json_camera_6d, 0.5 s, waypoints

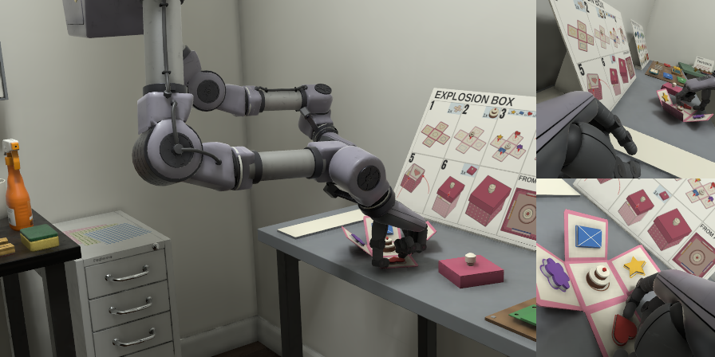R 234 158 1322, 5 97 23, 80 -18 57, 22, tips 16 21 108, 23 71 109, 5 44 74, -11 40 66, -27 37 59. L 161 -3 1694, -24 81 -54, -91 -1 40, 0, tips 15 -35 124, 21 -58 126, 5 -43 75, -11 -40 66, -27 -38 60. Base. Camera 478, -5 -97 -24
{"right": {"position": [0.234, 0.158, 1.322], "rotation": [-0.599, -0.154, 0.786, 0.799, -0.176, 0.574], "gripper": 0.022, "thumb": [0.016, 0.021, 0.108], "index": [0.023, 0.071, 0.109], "middle": [0.005, 0.044, 0.074], "ring": [-0.011, 0.040, 0.066], "little": [-0.027, 0.037, 0.059]}, "left": {"position": [0.161, -0.003, 1.694], "rotation": [-0.321, -0.592, -0.739, -0.915, -0.008, 0.404], "gripper": 0.000, "thumb": [0.015, -0.035, 0.124], "index": [0.021, -0.058, 0.126], "middle": [0.005, -0.043, 0.075], "ring": [-0.011, -0.040, 0.066], "little": [-0.027, -0.038, 0.060]}, "base": [0.000, 0.000, 0.000]}

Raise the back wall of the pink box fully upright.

{"right": {"position": [0.231, 0.159, 1.319], "rotation": [-0.599, -0.154, 0.786, 0.799, -0.177, 0.574], "gripper": 0.022, "thumb": [0.016, 0.020, 0.108], "index": [0.023, 0.071, 0.109], "middle": [0.005, 0.043, 0.074], "ring": [-0.012, 0.040, 0.065], "little": [-0.027, 0.037, 0.058]}, "left": {"position": [0.161, -0.003, 1.694], "rotation": [-0.321, -0.592, -0.739, -0.915, -0.008, 0.404], "gripper": 0.001, "thumb": [0.015, -0.035, 0.125], "index": [0.021, -0.058, 0.126], "middle": [0.005, -0.044, 0.075], "ring": [-0.011, -0.040, 0.065], "little": [-0.027, -0.038, 0.059]}, "base": [0.000, 0.000, 0.000]}
